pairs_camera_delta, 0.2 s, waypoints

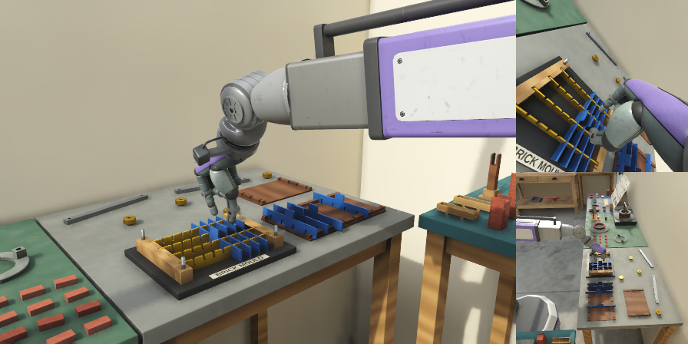R -61 68 753, 16 91 38, -64 -20 74, 16, tips 15 23 122, 15 72 123, 7 36 84, -8 31 75, -18 31 68. Base. Camera 337, -1 -96 -27

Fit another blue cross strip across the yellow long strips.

position x=+37 y=-16 z=+25 rotation rx=-1.9 ry=-0.7 rz=+2.5 grip=+2 thumb thumb_x=+0 thumb_y=-1 thumb_z=+0 index index_x=+0 index_y=+1 index_z=+0 middle middle_x=-1 middle_y=+0 middle_z=+2 ring ring_x=+0 ring_y=+0 ring_z=+2 little little_x=+0 little_y=+1 little_z=+2 | base forward=+0 left=+0 turn_left=+0.0
